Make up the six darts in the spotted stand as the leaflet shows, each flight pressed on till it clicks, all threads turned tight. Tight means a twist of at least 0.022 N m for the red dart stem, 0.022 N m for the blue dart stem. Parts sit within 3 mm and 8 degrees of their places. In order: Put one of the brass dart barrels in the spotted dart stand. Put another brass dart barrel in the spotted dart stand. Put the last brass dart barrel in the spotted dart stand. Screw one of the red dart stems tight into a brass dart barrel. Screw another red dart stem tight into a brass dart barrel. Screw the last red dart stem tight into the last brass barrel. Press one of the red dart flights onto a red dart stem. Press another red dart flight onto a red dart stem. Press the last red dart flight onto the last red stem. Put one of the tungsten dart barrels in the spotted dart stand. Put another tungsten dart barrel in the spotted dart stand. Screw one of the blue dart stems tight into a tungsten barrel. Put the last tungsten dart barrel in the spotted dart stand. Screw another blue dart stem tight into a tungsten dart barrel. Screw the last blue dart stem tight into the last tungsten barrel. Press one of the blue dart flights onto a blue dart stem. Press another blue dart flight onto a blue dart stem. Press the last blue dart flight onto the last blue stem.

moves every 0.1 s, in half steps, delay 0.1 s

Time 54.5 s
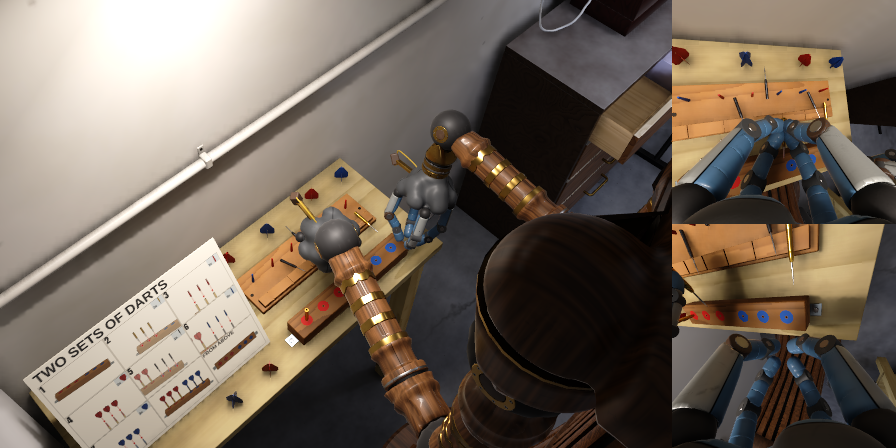C557 R553830455480592467598515485021t500479679i520500679m500520679r480500679e638767402 L505825448491579561511440579001t500510679i511500680m501489679r489500679e560767313

L507492451548502533500
L509498448543498540500
L510502444539492539500
L508504442535484534500m499518488
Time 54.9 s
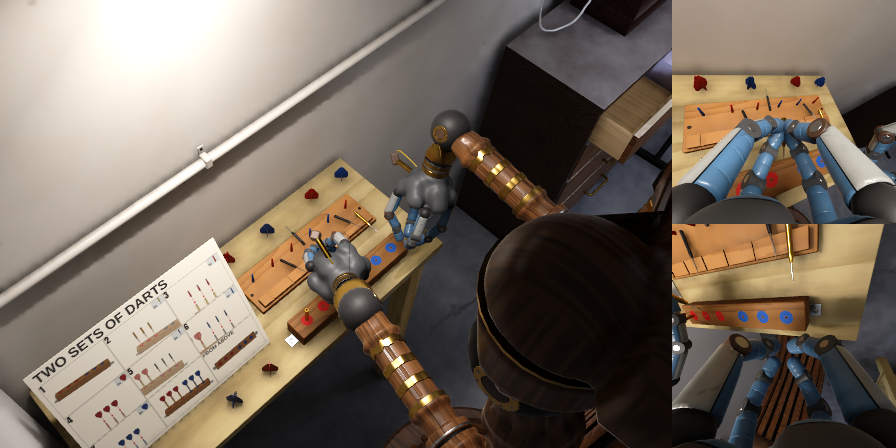C557 R553830455480592467598515485021t500479679i520500679m500520679r480500679e638767402 L506824439473551582528423557001t500510679i511500680m501489679r489500679e576764293

L507506444536476529500
L509506445535474527500
L510508444535474527500
L510512444529476535500e508498498
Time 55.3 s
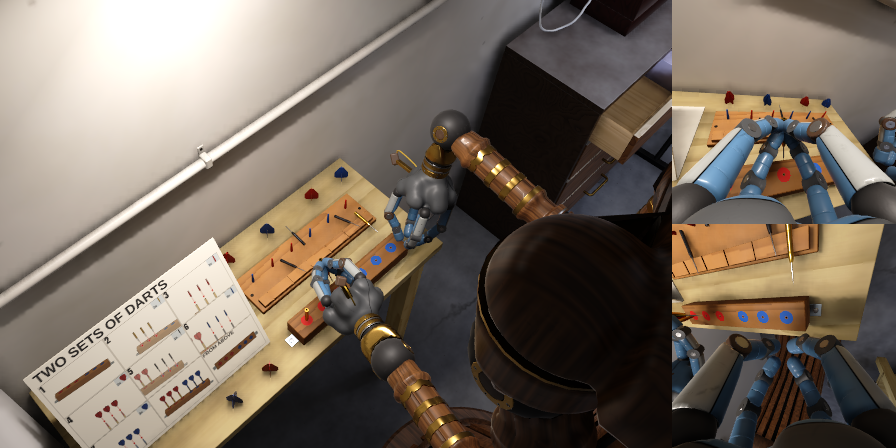C557 R553830455480592467598515485021t500479679i520500679m500520679r480500679e637767403 L507824427451522584535417543001t500510679i511500680m501489679r489500679e580760284

L510516446518476544500e516502526
L511516456510478546500e511506540
L508518467504480539500e502510543
L505520479500486524500
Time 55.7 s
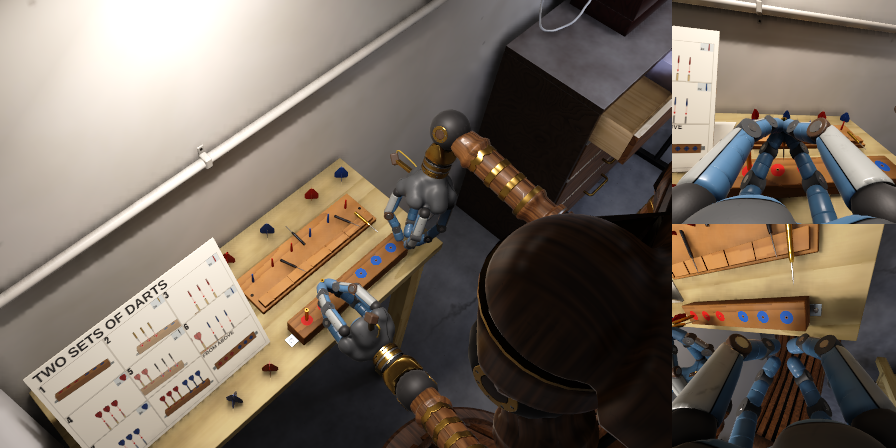C557 R553830455480592467598515485021t500479679i520500679m500520679r480500679e637767403 L508826417435497576553427542001t500510679i511499680m501489679r489500679e582761290

L502520490500494510500
L501514496
hold
hold
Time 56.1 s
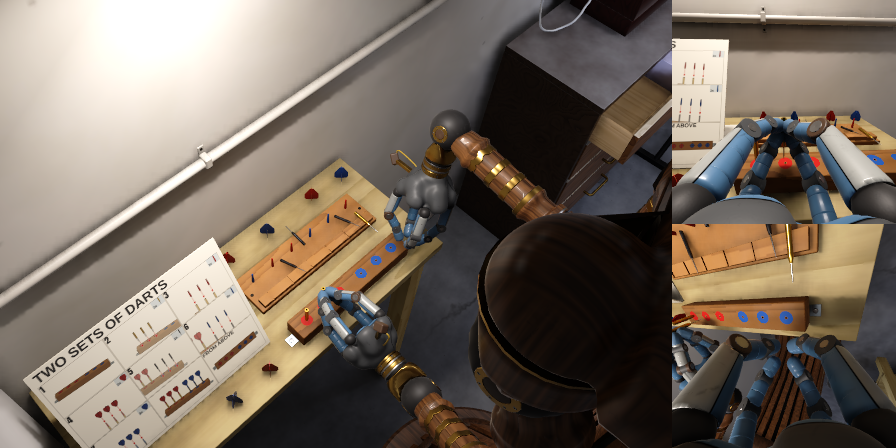C557 R553830456480592467598515485021t500479679i520500679m500520679r480500679e637767403 L508829416433494574555429543001t500510679i511499680m501489679r489500679e581762293

Lt500488493i481501488m499518489r518500489
Lt500491495i485501491m499513492r514500492
hold
hold
L502504501502500501500
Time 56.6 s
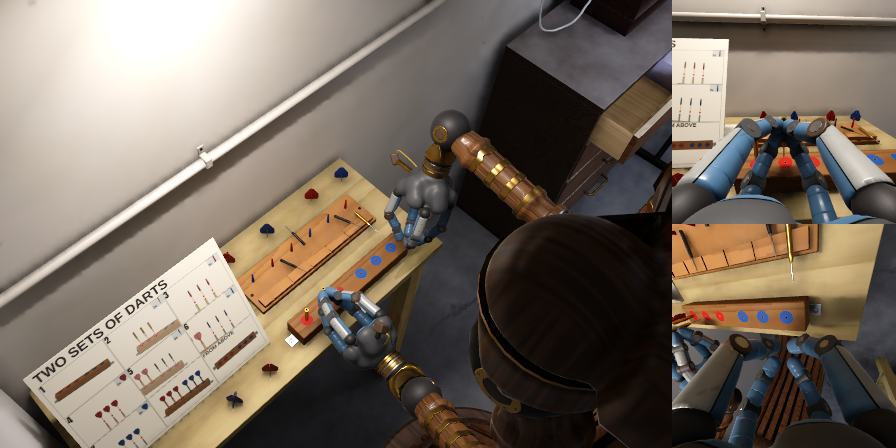C557 R553830456480592467598515485021t500479679i520500679m500520679r480500679e637768403 L508829416433494574555429544001t500510679i511499680m501489679r489500679e581762293

L502508504504500505500
L502506504
hold
hold
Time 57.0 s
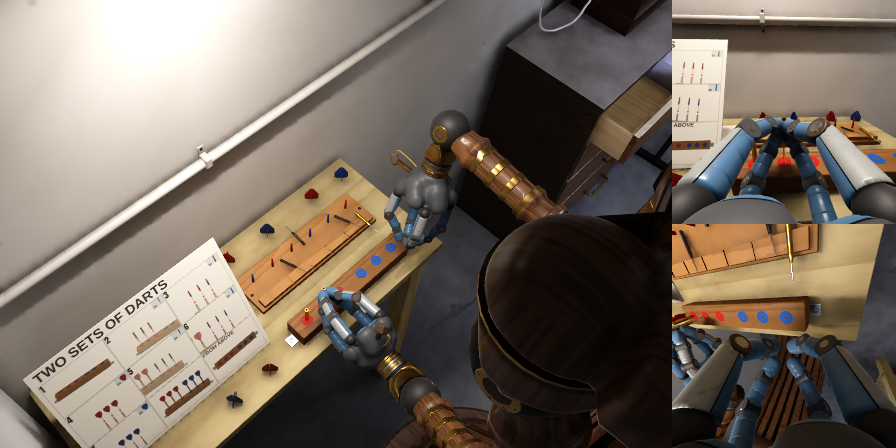C557 R553830456481592467598515485021t500479679i520500679m500520679r480500679e637767403 L508831417433491574557429542001t500510679i511499680m501489679r489500679e579763295

hold
L502502497
L502504497502502501500
L503506499
L500504500
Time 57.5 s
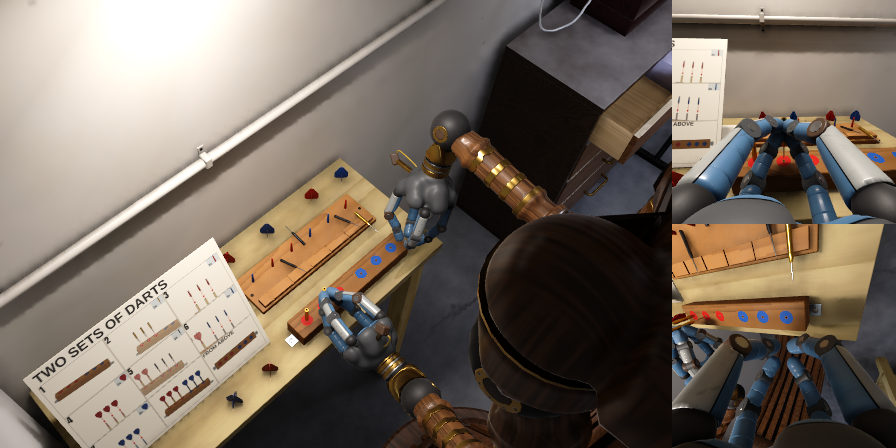C557 R553830455480592467598515485021t500479679i520500679m500520679r480500679e637768403 L508832416434490575557429541001t500510679i511499680m501489679r489500679e578764296

L498504499
L501506498
L502504497
L502504497
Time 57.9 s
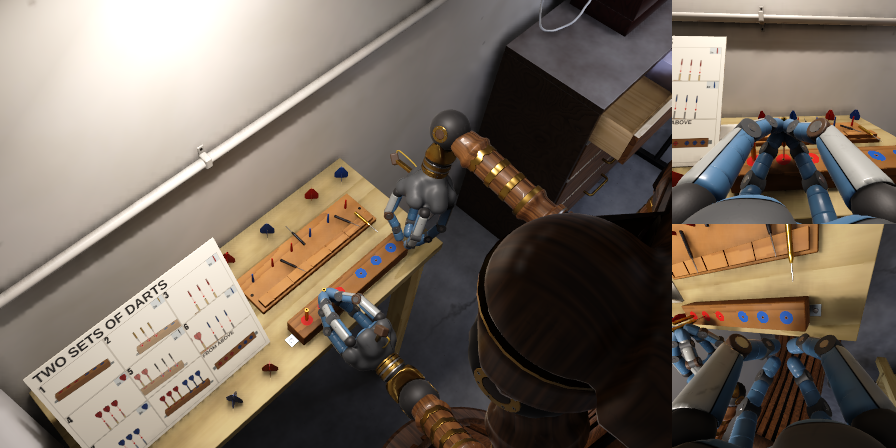C557 R553830456480592467598515485021t500479679i520500679m500520679r480500679e637768403 L508833417434490575557429541001t500510679i511499680m501489679r489500679e577764296

hold
hold
hold
L501506498
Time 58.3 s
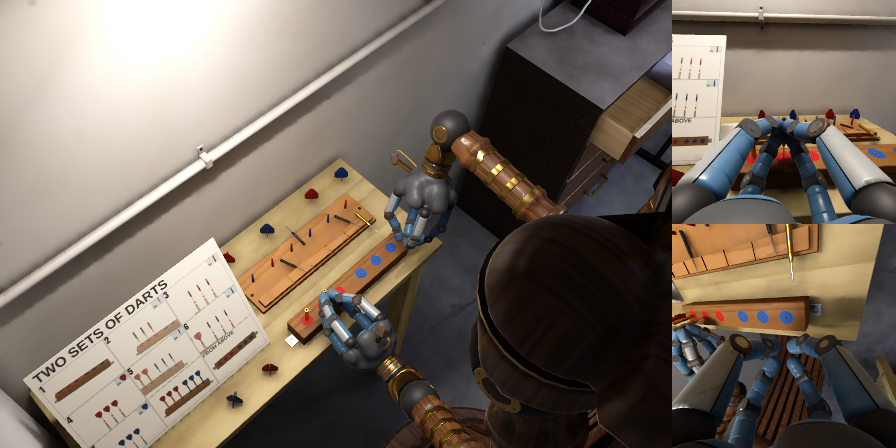C557 R553830456480592467598515485021t500479679i520500679m500520679r480500679e637768403 L508833417434490575557429541001t500510679i511499680m501489679r489500679e577764297

L501514498
L500518500
L500514500
L501510498
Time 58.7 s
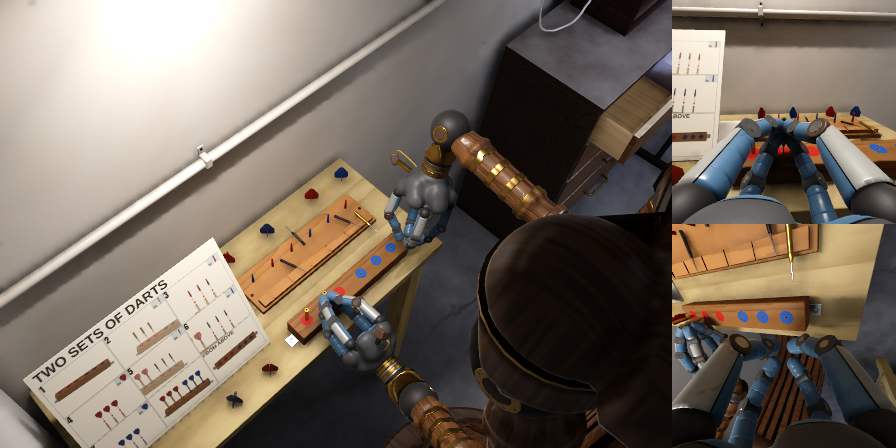C557 R553830456481592467598515485021t500479679i520500679m500520679r480500679e637768403 L508837417434490575558430541001t500510679i511500680m501489679r489500679e575765299

L501506498
L501502498
hold
hold
Lr513500492
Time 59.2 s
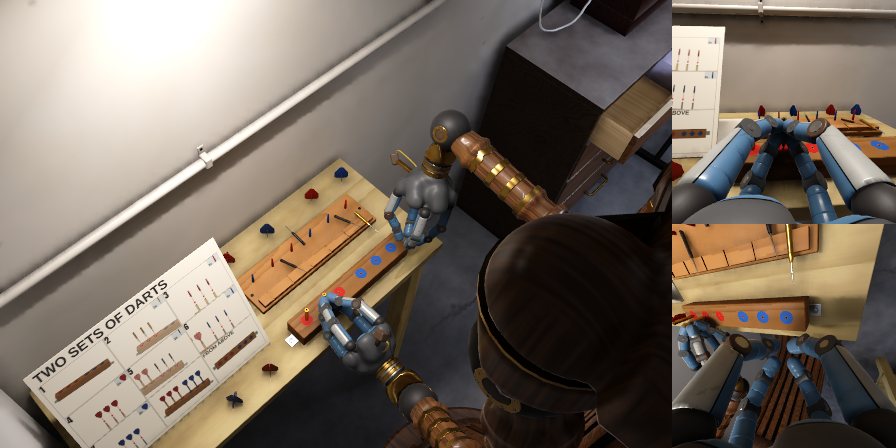C557 R553830455480592467598515485021t500479679i520500679m500520679r480500679e637768403 L508838417434490575557429542001t500510679i511500680m501489679r489500679e574765300

Lt500495496i490500493m499509494r509500494
L501498498t500501499i498500497m499501498r501500498
Lt500506500i504500499m499496500r496500500
Li504500500m499495500r496500500
Lr497500500
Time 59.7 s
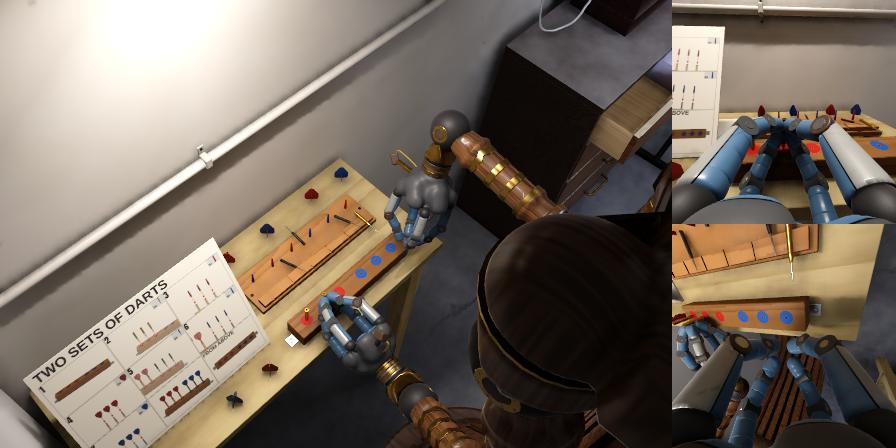C557 R553830456480592467598515485021t500479679i520500679m500520679r480500679e637768403 L508838417434490575557429542009t500515679i514500678m500486678r486500678e574765300

hold
L499496497m500497501
L499494497
hold
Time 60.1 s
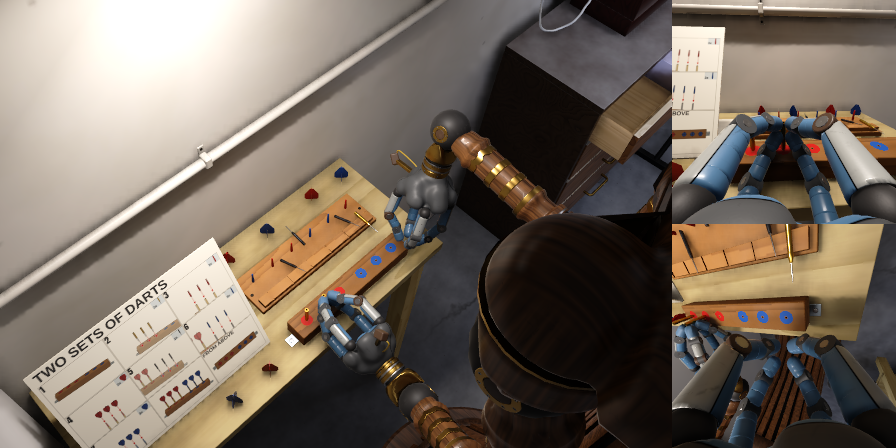C557 R553830456480592467598515485021t500479679i520500679m500520679r480500679e637768403 L508837417434490575557429542013t500516679i516500679m500484679r484500679e575765299

hold
hold
R489500509504500498500t500501499i499500499m500498499r501500499 L510498490m500501500
R472502522509496497500t500506497i491500496m500491496r509500496 L518496478500498500500
R449504542520492492500t500502500i498500500m500498500r502500500 L520490468492498497500
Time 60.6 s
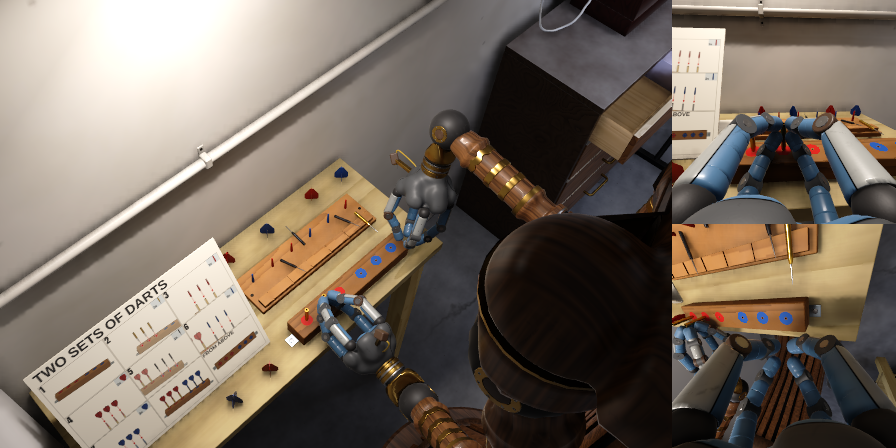C557 R551830457482593468598515486020t500480678i519500678m500519678r481500678e635767405 L509837415434491575557429542013t500516679i516500679m500484679r484500679e576764298

R429508560530490489500t500504498i494500497m500494497r506500497 L513484463483496496500
R418508570532488488500t500511494i484500491m500484490r516500491 L502486462470496491500
R419510571534488487500t500499500i500501500m500499500r500501500 L488488465457496485500e568464440
R430512559530490489500t500501500i498501499m500497499r502501499 L483488469458504480500e558464445
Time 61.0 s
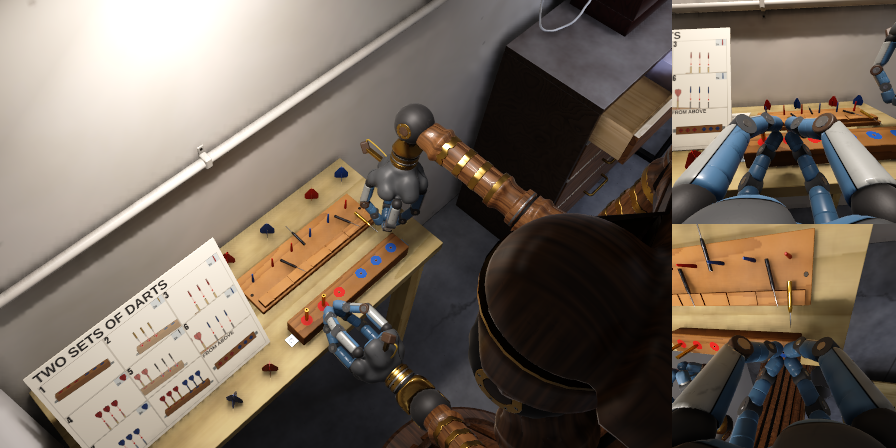C557 R534833474493599489600506498005t500486676i511499675m500512675r489499675e620764416 L510835407432512572551437559012t500516679i516500679m500484679r484500679e590758285

R446514546523492492500t500497502i503501502m500503502r496501502 L482486470463512477500e550468459
R466516528516494494500t500501500i498500499m500498499r502500499 L480488466468518473500m500499500e536474469
R485520511t500498502i505500503m500504503r495500503 L480488466473522469500e512484469
R498518499t500501499i499500499m500498499r501500499 L476492464474524470500e477496462
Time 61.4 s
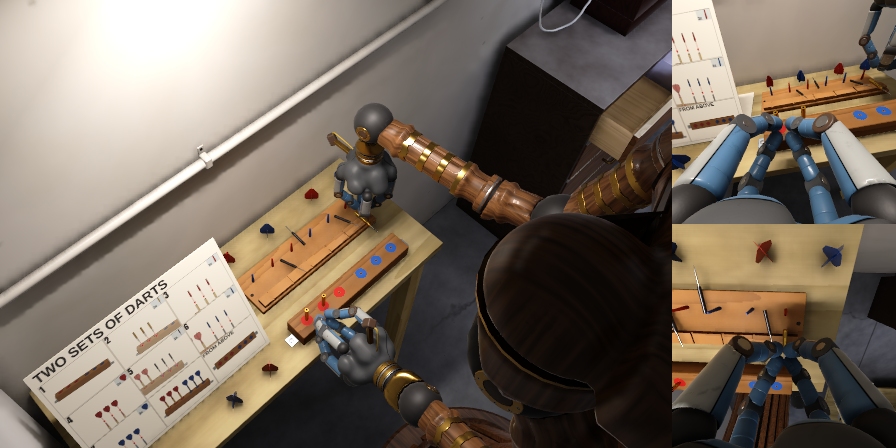C557 R526837482499600500600501502008t500485677i512500676m500513676r487500676e611761422 L506834401444539573548444567012t500516679i516500679m500484679r484500679e597752276

R502508497t500507496i491500495m500490494r509500495 L478492468477530477500e444504454
Rt500499501i502500501m500501501r498500501 L477494470478536482500e422508451
Rt500501500i498501499m500497499r502500499 L479496474484538489500e413508457
Rt500499501i502501501m500501501r498501501 L482496477492540494500e420508469
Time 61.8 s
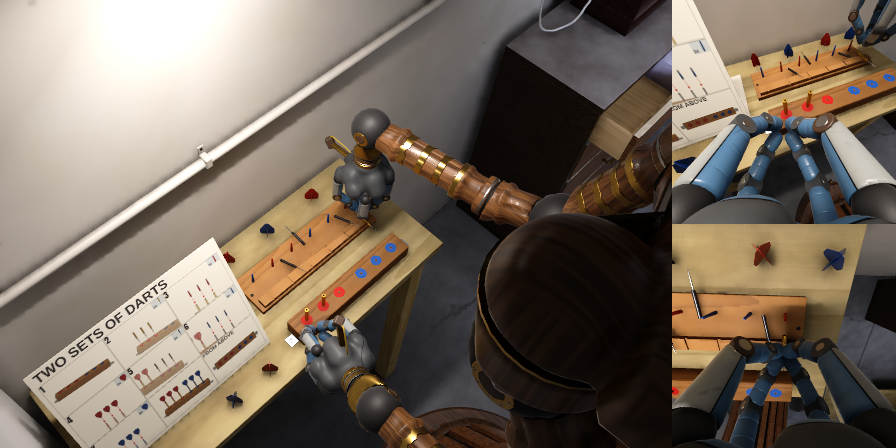C557 R526839481499600500600501502007t500486677i513499676m500513677r487499676e612762421 L502833394469559574555448565013t500516679i516500679m500483679r484500679e583753266

Rt500497502i504500503m500504502r496501503 L482496480496542495500e434510486
Rt500497502 L483498479502542497500e431510491
Ri503500502r497500502 L483498479509544497500
Rm500502501 L482498477513544495500
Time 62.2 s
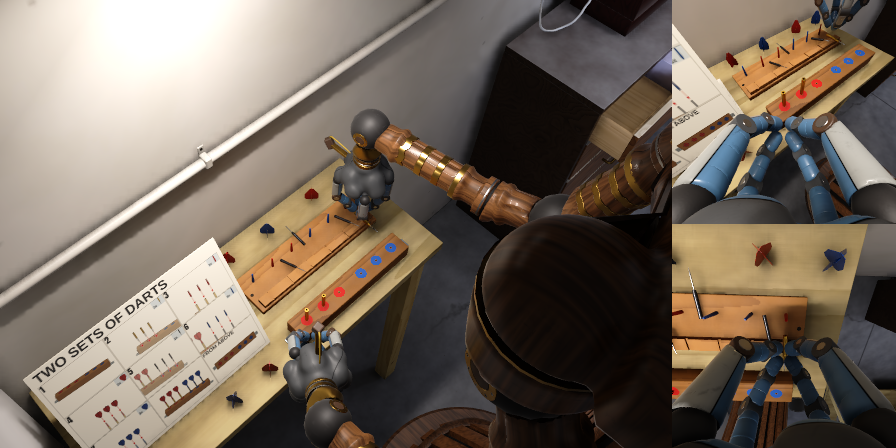C557 R526839481499600500600501502013t500483679i516500679m500516678r484500679e612762421 L499832390495561579571447545013t500516679i516500679m500483679r484500679e567754262

L480498476522540493500
L479500474533538491500
L478500475541532490500
L479502474546520486500
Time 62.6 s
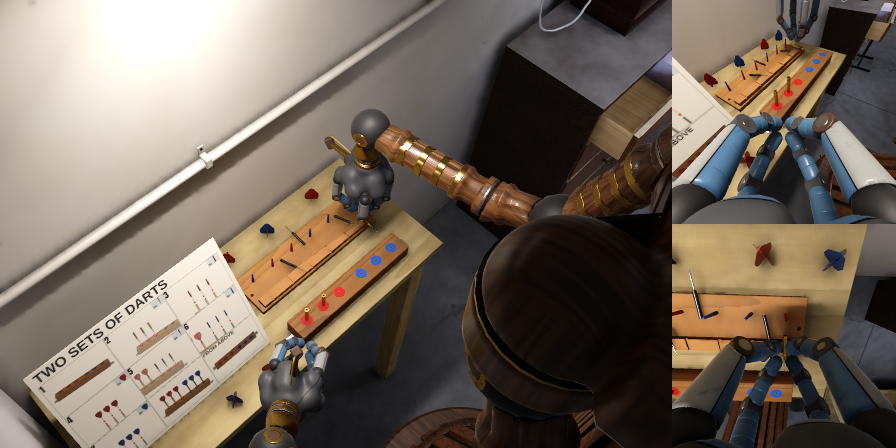C557 R526839481499600501600501502014t500483679i517500679m500517679r483500679e612762421 L495831384523543587577437511013t500516679i516500679m500483679r484500679e555759271

L481502472546510483500
L485502475540506484500
L493502483531504487500
L497502491521502490500
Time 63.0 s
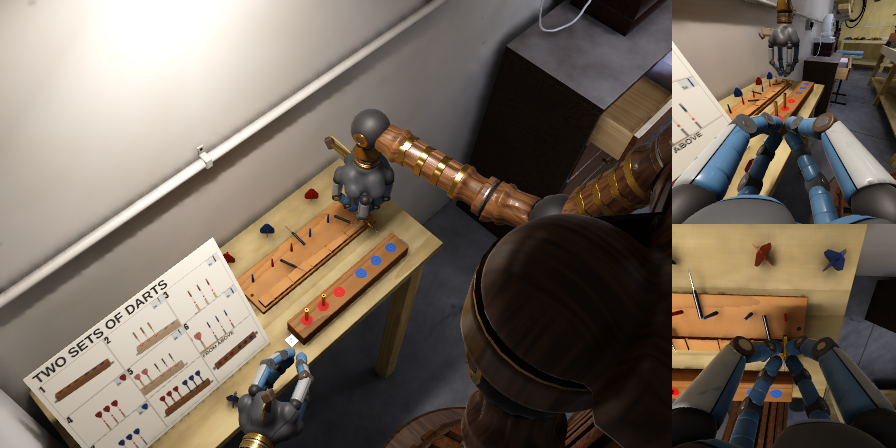C557 R526839481499600501600501502014t500483679i517500679m500517679r483500679e612762421 L490830379533510594569430483013t500516679i516500679m500483679r484500679e548764287

L501502496512502494500
hold
hold
hold
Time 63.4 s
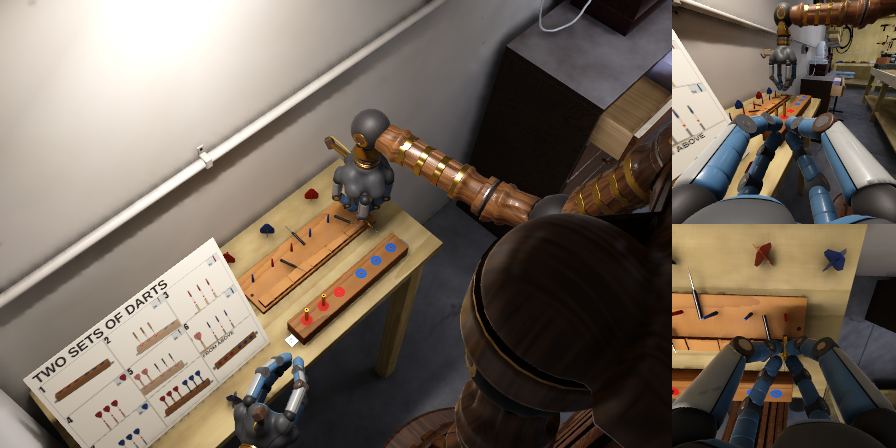C557 R526839481499600500600501502014t500483679i517500679m500517679r483500679e612762421 L489830377535501594567429476013t500516679i516500679m500483679r484500679e546765292

hold
hold
hold
R503500502 L503498502
R503500502
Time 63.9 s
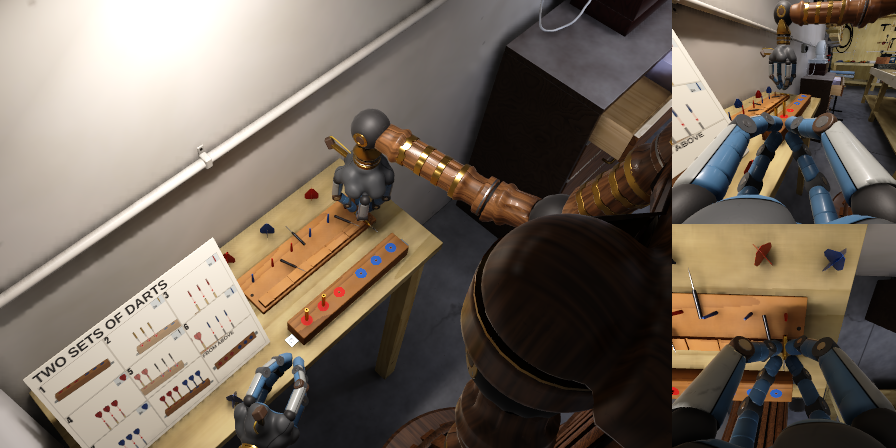C557 R526839482499600500600501502014t500483679i517500679m500517679r483500679e612762421 L490830378535502594566429477013t500516679i516500679m500483679r484500679e546765292

L504498501
hold
hold
R504510501501502498500
R504522501499506497500
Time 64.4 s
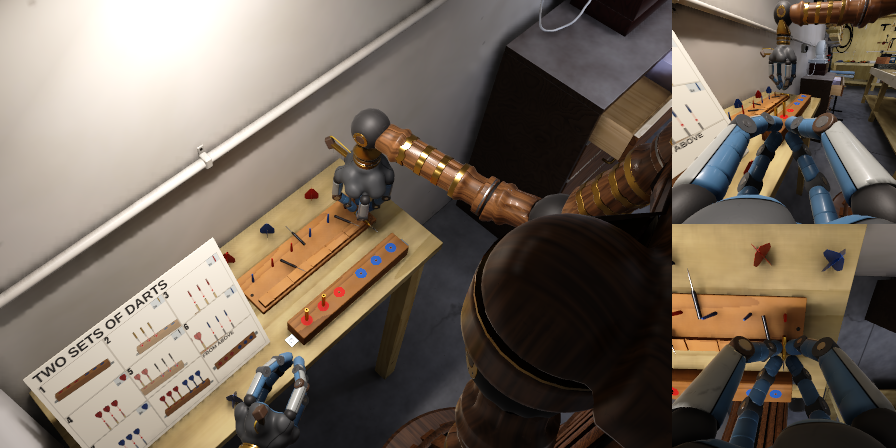C557 R526840482499600501600501502014t500483679i517500679m500517679r483500679e612762421 L490830378535502594566429477013t500516679i516500679m500483679r484500679e546765292

R503526499
R503524499
R504522498
R503516499 L504498501
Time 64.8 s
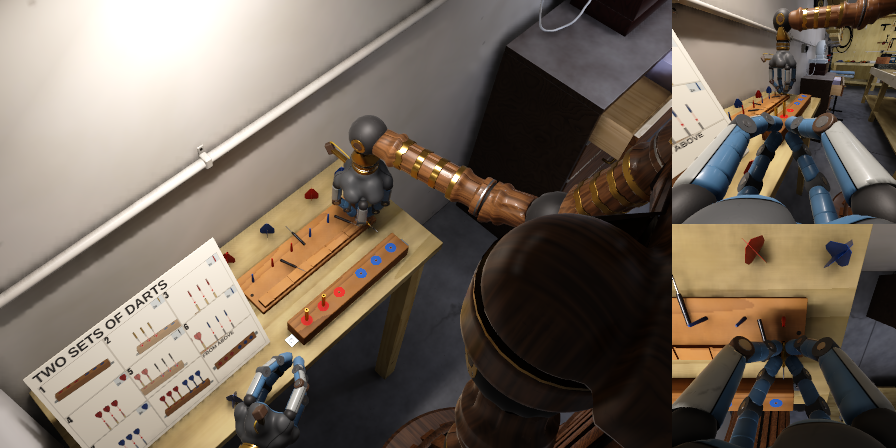C557 R526846482500600500600500500014t500483679i517500679m500517679r483500679e611761422 L490830378535502594566429477013t500516679i516500679m500483679r484500679e546765292

R503508499
hold
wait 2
Rt500505500i495500500m500496501r504500501
hold
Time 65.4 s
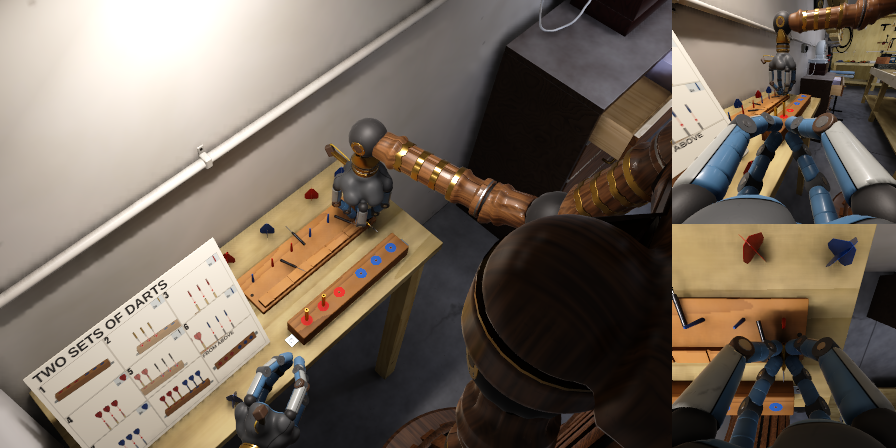C557 R526846482500600500600500500013t500483679i517500679m500516678r484500678e611761422 L490830378535502594566429477013t500516679i516500679m500483679r484500679e546765292

Rt500505500i494500500m500495500r505500500
Rt500500499i499500499m500494499r501500499
Rt500504497i493500496m500493496r507500496
Rt500506497i491500495m500493495r508500495
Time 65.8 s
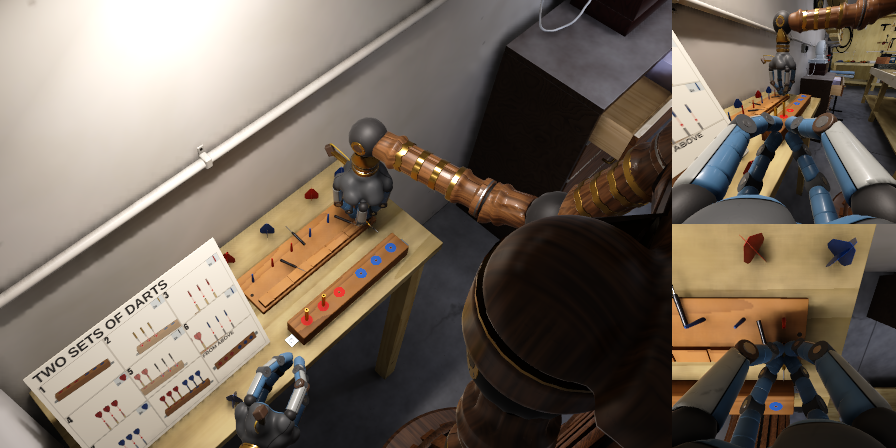C557 R526846482500600500600500500005t500487678i513500679m500512679r487499679e611761422 L490830378535502594566429477013t500516679i516500679m500483679r484500679e546765292

Ri492500496m500493496
Ri493500496m500493496r508500496
Rt500505497i492500495m500492495r509500495
Ri490500495m500490495r510500495
Rt500506496i489500494m500489494r511500494
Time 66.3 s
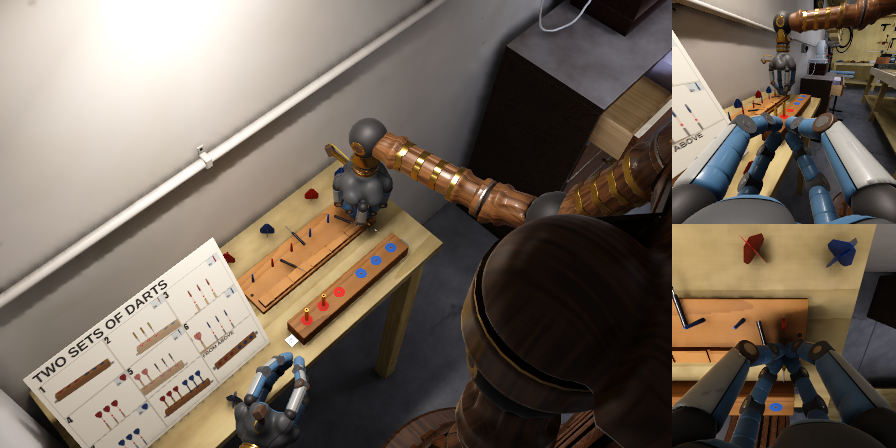C557 R526846482500600500600500500003t500489678i512500678m500512678r488500678e611761422 L490830378535502594566429477013t500516679i516500679m500483679r484500679e546765292

Rt500507496i488500493m500488493r512500493
Ri487500492m500487492r513500492
R504500501t500508495i486500491m500486491r515500491
R503496499t500509495i485500491m500485491r516500491
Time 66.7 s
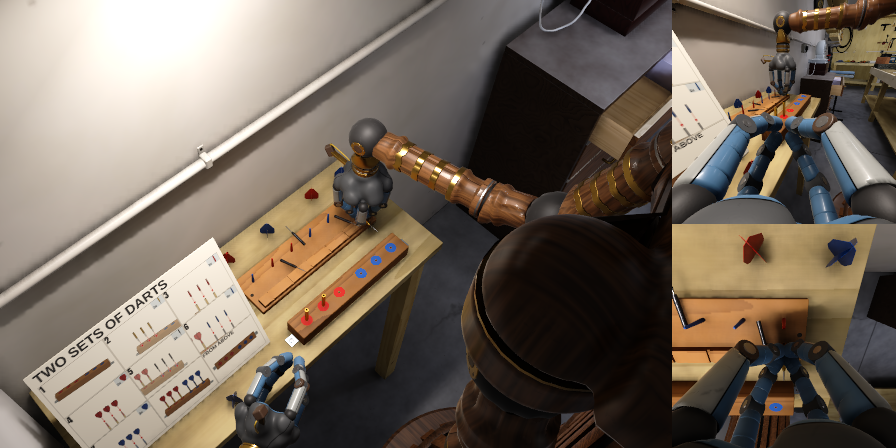C557 R526846482500600500600500500002t500489678i511500678m500511678r488500678e611761422 L490830378535502594566429477013t500516679i516500679m500483679r484500679e546765292

R503492499t500510494i484500490m500484490r517500490
R503486499m500483490
R503482499
R503478499
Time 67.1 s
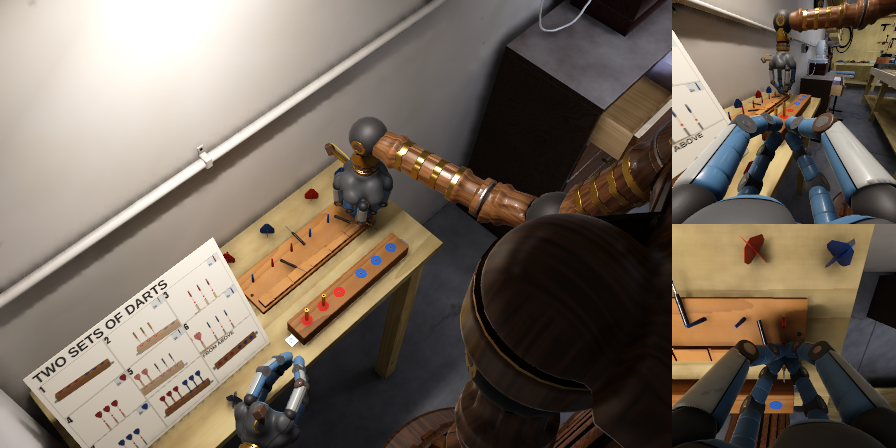C557 R526844482500600500600500500002t500489678i511501678m500511678r488499678e611761422 L490830378535502594566429477013t500516679i516500679m500483679r484500679e546765292

R501476498
R499474497
R498476496t500499501i499499500m499499500r501501500
R495478494t500503498i493499496m499493496r507501496
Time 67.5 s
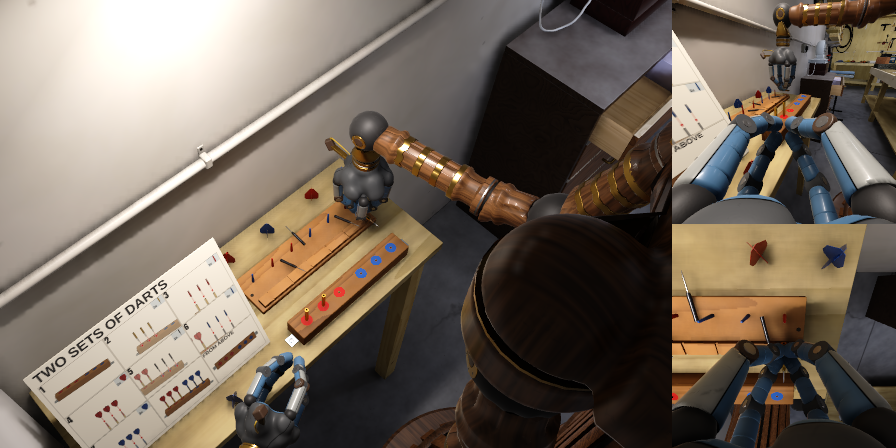C557 R526839481500600500600500500002t500489678i511500678m501511678r488499678e611761421 L490830378535502594566429477013t500516679i516500679m500483679r484500679e546765292

R495484494t500508495i486500491m500486491r514501491
Rt500511493i482500489m500482489r518501489
hold
hold
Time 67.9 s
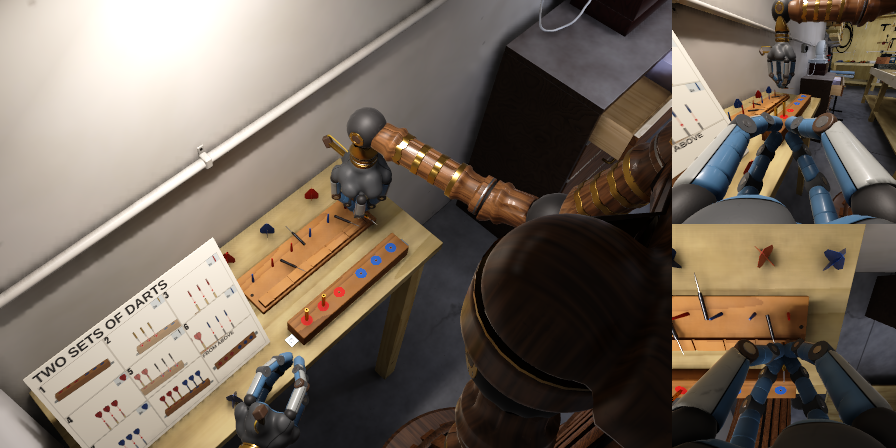C557 R524837480500600500600500500002t500489678i511500678m501511678r488499678e611761421 L490830378535502594566429477013t500516679i516500679m500483679r484500679e546765292

R505492493502498508500
R505482486504496519500
R504470476508492537500
R506460467511488551500
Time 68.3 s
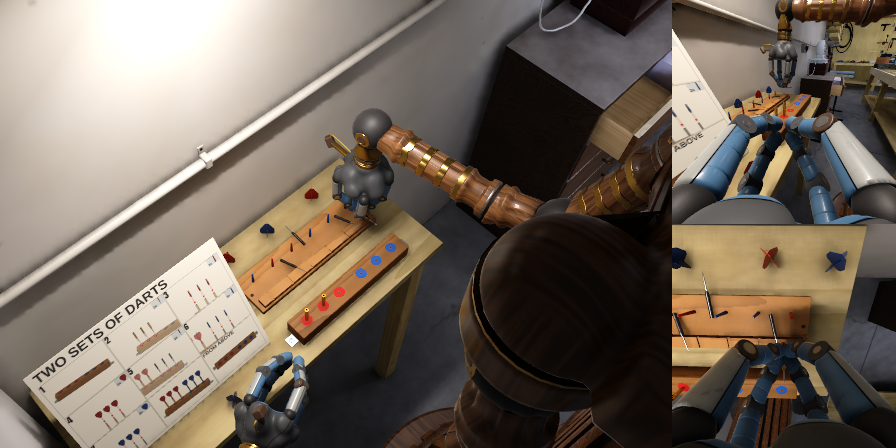C557 R524833478485599503599515503002t500489678i511500678m501511678r489499678e620765415 L490830378535502594566429477013t500516679i516500679m500483679r484500679e546765292

R507460459515488559500
R506464456517488560500
R503472453519490560500
R501480450524492560500
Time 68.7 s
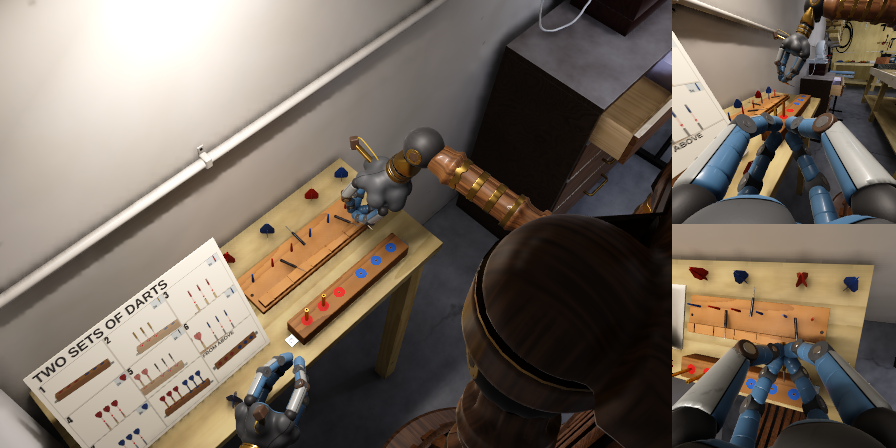C557 R523825470450586511586549515002t500489678i511500678m501511678r489499678e644767396 L490830378535502594566429477013t500516679i516500679m500483679r484500679e546765292

R500488444525494559500
R500496444525500552500
R500502444524504546500t500510494
R499504441525508542500
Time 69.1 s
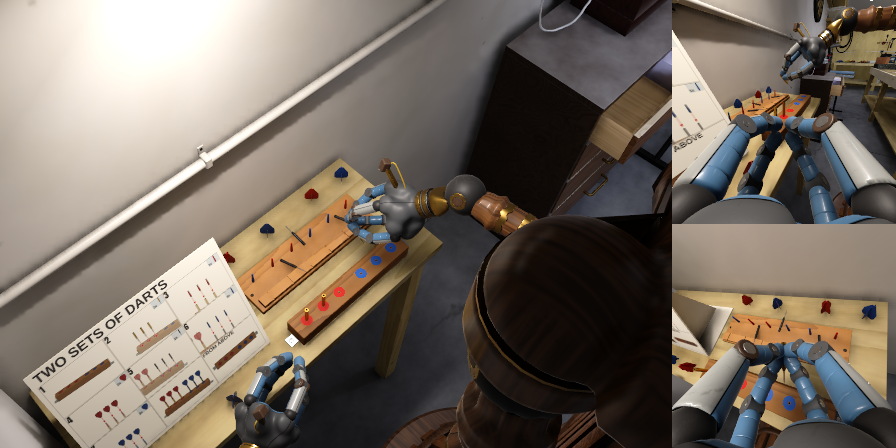C557 R521823458421557523561574529002t500489678i511500678m501511678r489499678e662764382 L490830378535502594566429477013t500516679i516500679m500483679r484500679e546765292

R499506438525516537500
R498506433525522534500
R497506430524522532500
R496508429526520530500
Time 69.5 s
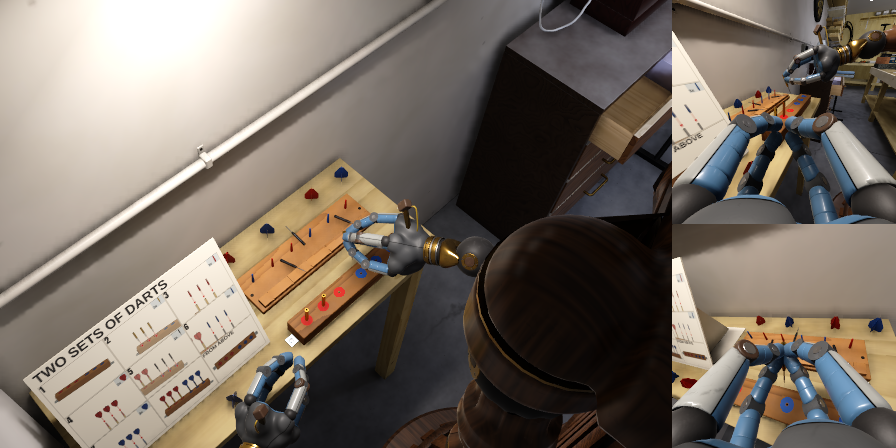C557 R519822445414530541545581537002t500489678i511500678m501511678r489499678e667762375 L490830378535502594566429477013t500516679i516500679m500483679r484500679e546765292

R494510428529522525500
R491514428530526516500
R493516439530528506500e440508485
R494514452526524498500e447510507
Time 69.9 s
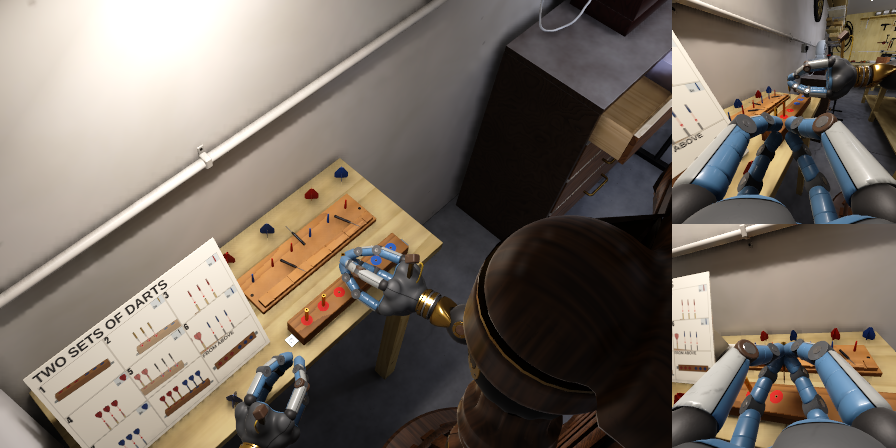C557 R517824431420506559541578547002t500489678i511500678m501511678r489499678e657763372 L490830378535502594566429477013t500516679i516500679m500483679r484500679e546765292

R501518471514514497500
R504520491506506499500
R503514499
hold
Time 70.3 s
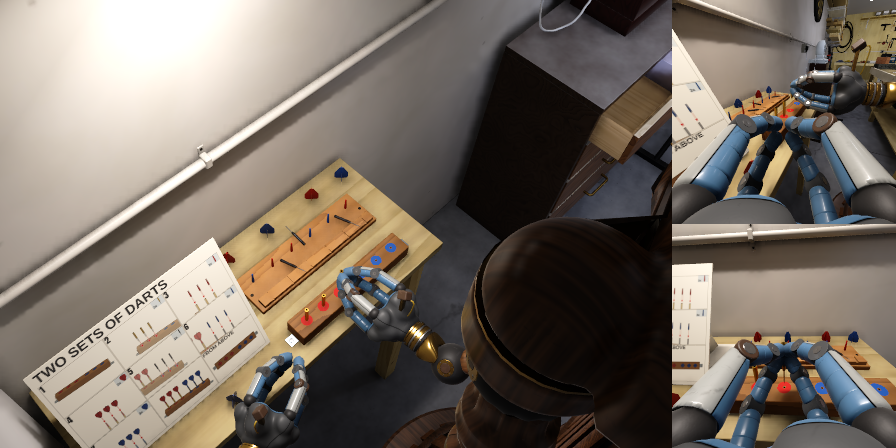C557 R517828426426501567547573550002t500489678i511500678m501511678r489499678e652764374 L490830378535502594566429477013t500516679i516500679m500483679r484500679e546765292

R503500499
hold
hold
hold
